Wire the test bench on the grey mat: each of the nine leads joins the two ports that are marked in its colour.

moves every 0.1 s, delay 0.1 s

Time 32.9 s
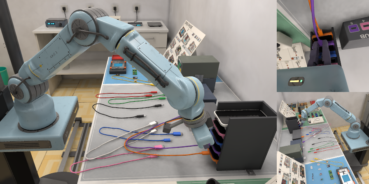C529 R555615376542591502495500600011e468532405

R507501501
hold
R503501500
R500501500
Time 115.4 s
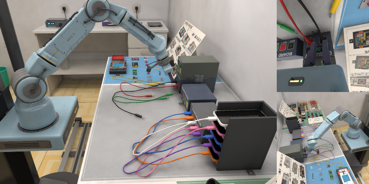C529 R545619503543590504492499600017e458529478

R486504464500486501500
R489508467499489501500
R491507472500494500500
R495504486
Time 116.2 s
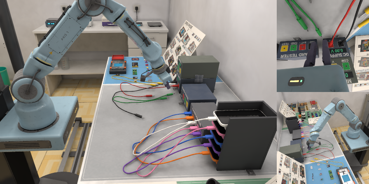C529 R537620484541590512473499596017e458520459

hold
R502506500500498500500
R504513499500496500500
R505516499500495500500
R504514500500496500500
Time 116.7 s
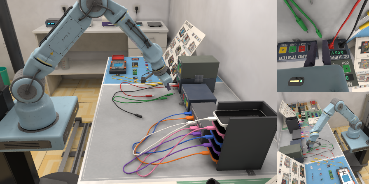C529 R539624483540590514469499595017e462523457

R503512501
R502510501
R501509501
R502508500
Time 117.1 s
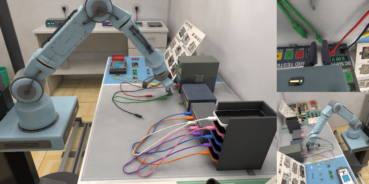C529 R540629484540590515467499594017e464525457

R502507500
R501505500
hold
hold
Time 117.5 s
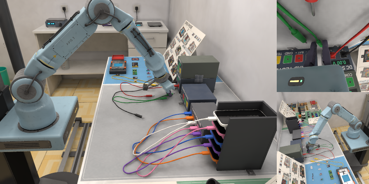C529 R540631484540590515467499594017e466527457

R500501500500500500491
R500501500500500500491
R500501501500500501485
hold
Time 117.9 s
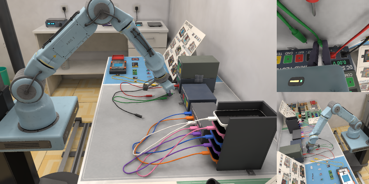C529 R540631483540590514467500594010e466527457

hold
hold
hold
hold
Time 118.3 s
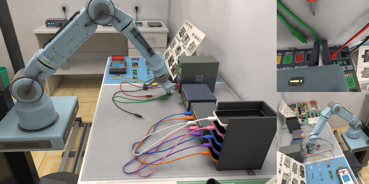C529 R540631484540591514467499594009e466527457

R498487502
R496472506500501500500
R496463517500507500500
R498462529500513500500
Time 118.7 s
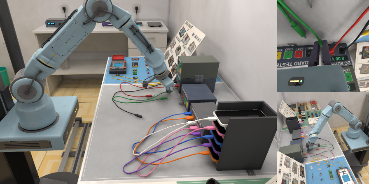C529 R539624485540591514469499595009e460522460

R500465537499516500500
R501466538499516500500
R502470536500513500500
R501477528500507500500
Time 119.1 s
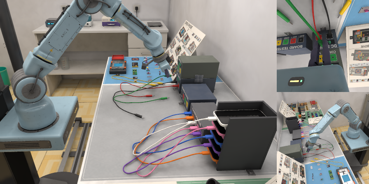C529 R539608501542591504491500600009e451521477

R501487516500503500500
R500495506
hold
R500500500
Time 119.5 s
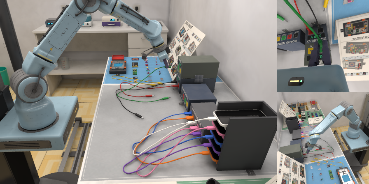C529 R539603507542591502495500600009e449522479

hold
hold
hold
R506500496
R511500493
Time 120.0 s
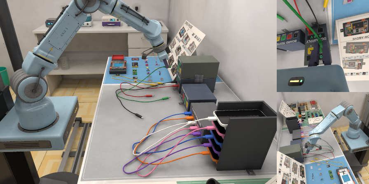C529 R540603506542591502495500600009e450522479

R512501494
R510500498
R507500500
R506500500
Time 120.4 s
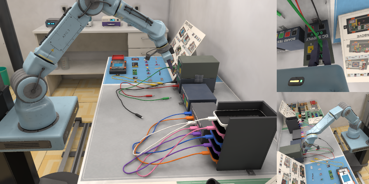C529 R544604505542591502495500600009e453524478

R506500500
R507500500
R507500501
R508500501
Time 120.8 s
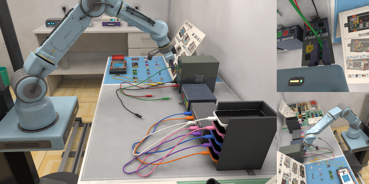C529 R547604505541591502495500600009e455526478

R508500501
R510500501
R511500501
R510500501
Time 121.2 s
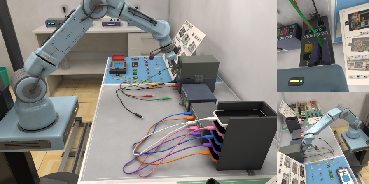C529 R549604505540592502496500600009e457528478

R511500501
R509500501
R504500501
R499500500
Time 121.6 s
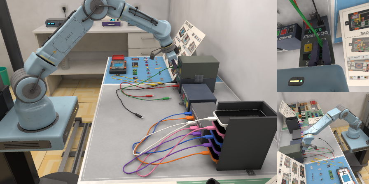C529 R549604505540592502496500600009e457528478

R498500500
hold
hold
R500500500
hold
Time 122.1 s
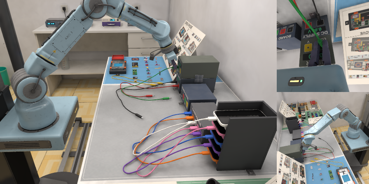C529 R549604505542591503495500600009e456527478

hold
hold
R500500500500500500510
R500500500500500500508
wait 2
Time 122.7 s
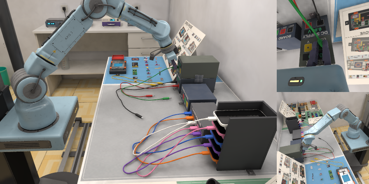C529 R549604505542591502495500600017e456527478

hold
hold
R493488499
R485478495
R478486481500498500500
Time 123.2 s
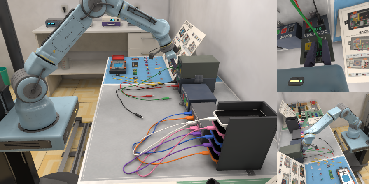C529 R546599504542591503495499600017e453523477

R476505467500496500500
R479521461500496500500
R483529463500496500500
R485535464500495500500
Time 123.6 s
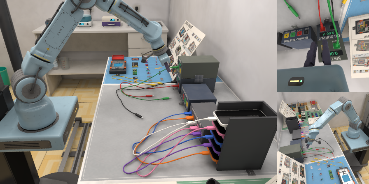C529 R537606489542591505489500599017e449516467

R485534463500495500500
R487530468
R490527475
R494515486
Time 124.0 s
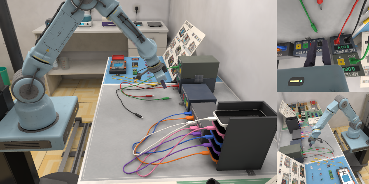C529 R532618476542590507485500599017e452516460

R498504495
hold
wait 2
R503506500500499500500
R506513500
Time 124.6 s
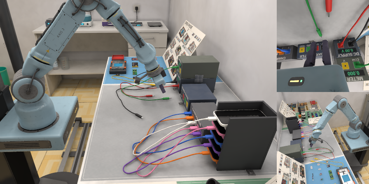C529 R531621474542591507485500599017e455517458

R506516499
R505515500500499500500
R504512500
R502510500
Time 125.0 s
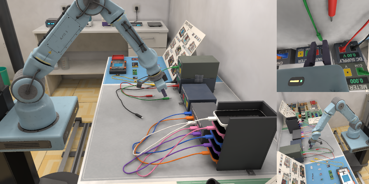C529 R534627474542591507483500599017e459521458

R501508500
R502508500
R502508500
R501505501
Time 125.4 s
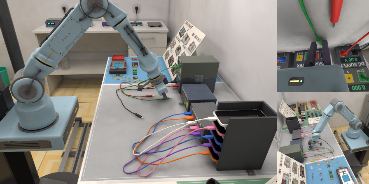C529 R535631474542591507483500599017e462523459

hold
hold
R500501500500500500483
hold
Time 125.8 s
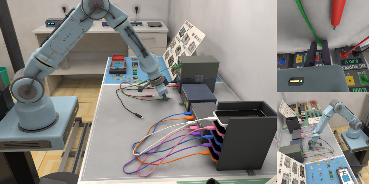C529 R535631474542591507483500599017e462523459

hold
hold
hold
hold
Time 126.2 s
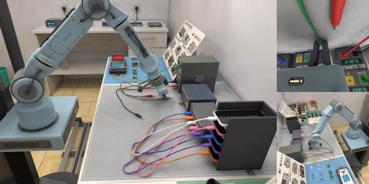C529 R535631474542590507483500599010e462523459

hold
hold
R499488497
R500474492
R506468479500505500500
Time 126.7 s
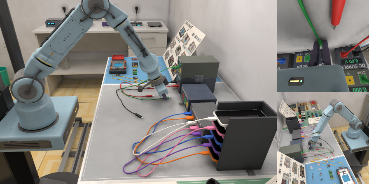C529 R535630473542591507483500599010e461522458

R514472468500509500500
R517478466500508500500
R516483470500505500500
R511491482
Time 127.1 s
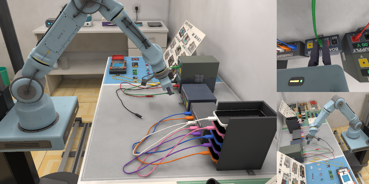C529 R539617462543590503493500600010e457517452

R504498495500501500500
hold
hold
hold
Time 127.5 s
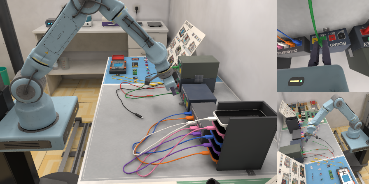C529 R542615458543590502495500600010e458517450

R501506500
R503512500
R505516500
R505515500
